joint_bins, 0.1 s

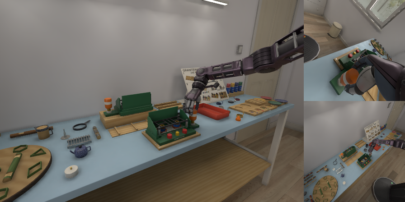R joints 48 45 -52 51 102 -74 -91, 509 -298 86, 0 0 -100, 17 99 0, 42, tips 12 12 104, 20 67 106, 5 67 105, -8 34 55, -18 33 50. Torso joints 752. Base. Camera 271 390 355, 56 -77 -29, -81 -58 -1

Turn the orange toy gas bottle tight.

128 128 128 129 128 128 129 110 128 130 128 128 126 128 128 126 128 128 128 128 128 128 128 128 128 128 128
